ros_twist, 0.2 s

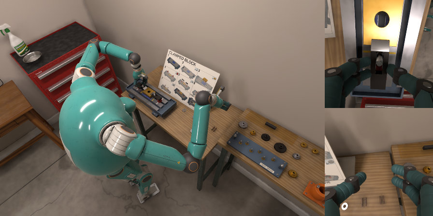R 583 -278 231, 69 8 -72, 12 -99 0, 41, tips 0 -30 145, 12 29 146, -12 29 147. L 358 260 105, 0 3 -100, -98 -19 0, 22, tips 0 20 145, 12 -19 146, -12 -19 146. Base. Camera 5 -710 1066, 28 56 -78, 82 -56 -11

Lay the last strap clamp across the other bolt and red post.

right_twist: {linear: {x: 0.000, y: 0.000, z: 0.000}, angular: {x: 0.00, y: 0.00, z: 0.00}}
right_gripper: {position: 0.042}
right_thumb: {thumb_x: 0.000, thumb_y: 0.000, thumb_z: 0.000}
right_index: {index_x: 0.000, index_y: 0.000, index_z: 0.000}
right_middle: {middle_x: 0.000, middle_y: 0.000, middle_z: 0.000}
left_twist: {linear: {x: 0.001, y: -0.002, z: -0.016}, angular: {x: 0.00, y: 0.00, z: 0.00}}
left_gripper: {position: 0.008}
left_thumb: {thumb_x: 0.000, thumb_y: 0.071, thumb_z: 0.035}
left_index: {index_x: 0.000, index_y: -0.056, index_z: 0.022}
left_middle: {middle_x: 0.000, middle_y: -0.064, middle_z: 0.029}
cmd_vel: {linear: {x: 0.000, y: 0.000}, angular: {z: 0.00}}
